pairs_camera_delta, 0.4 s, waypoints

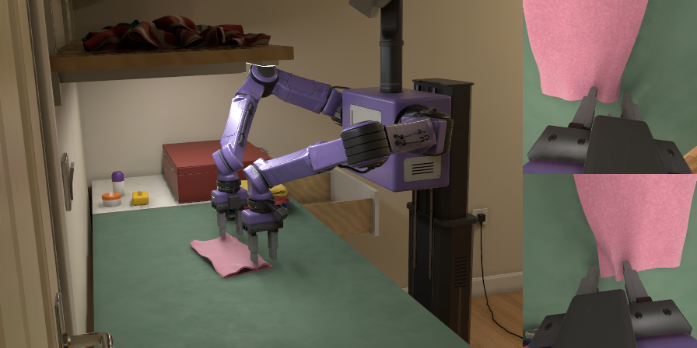R -87 165 1924, 3 97 22, -91 12 -39, 42. L 6 210 1712, 4 97 22, 92 -12 38, 42. Base. Camera 1398, -4 -97 -22

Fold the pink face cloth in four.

R: position x=-1 y=-13 z=-6 rotation rx=+0.0 ry=+0.0 rz=+0.0 | L: position x=-4 y=-15 z=-1 rotation rx=-0.1 ry=+0.0 rz=+0.0 | base forward=+0 left=+0 turn_left=+0.0
